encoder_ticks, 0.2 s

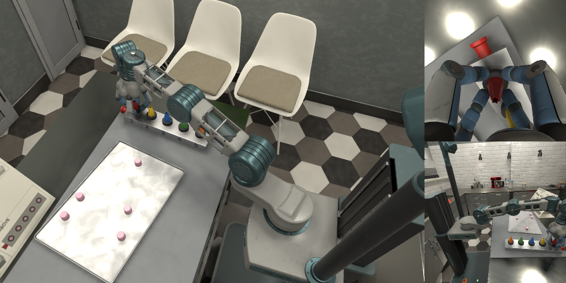R joints 20 0 65 24 20 90 129, 716 -261 76, 2 -1 -100, -98 -20 -2, 34, tips 0 -26 157, 27 0 157, 0 27 156, -26 0 156. Torso joints 583. Base. Camera 228 496 993, 13 -59 -79, -96 -28 5
2274,2045,2790,2319,2271,3072,3517,34,0,-26,157,27,0,157,0,27,156,-26,0,156,583,0,0,2048

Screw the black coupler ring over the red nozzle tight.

2274,2045,2792,2316,2276,3076,3515,19,0,-23,155,21,1,155,0,22,155,-23,1,155,583,0,0,2048
